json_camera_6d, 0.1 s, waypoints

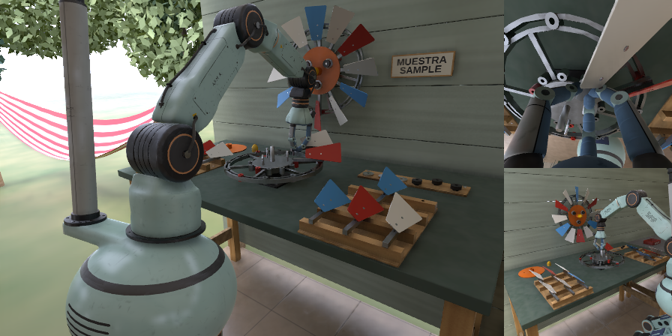R 166 -74 1136, -3 95 31, 33 31 -89, 4, tips 0 -16 145, 4 5 146, -5 5 143. Base. Camera 390, -6 -95 -31
{"arm": {"position": [0.166, -0.074, 1.136], "rotation": [0.945, -0.075, 0.319, 0.327, 0.306, -0.894], "gripper": 0.004, "thumb": [0.000, -0.016, 0.145], "index": [0.004, 0.005, 0.146], "middle": [-0.005, 0.005, 0.143]}, "base": [0.000, 0.000, 0.000]}

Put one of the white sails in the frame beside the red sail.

{"arm": {"position": [0.167, -0.061, 1.141], "rotation": [0.941, -0.076, 0.329, 0.336, 0.301, -0.892], "gripper": 0.033, "thumb": [0.000, 0.013, 0.126], "index": [-0.029, -0.016, 0.110], "middle": [0.023, -0.014, 0.115]}, "base": [0.000, 0.000, 0.000]}
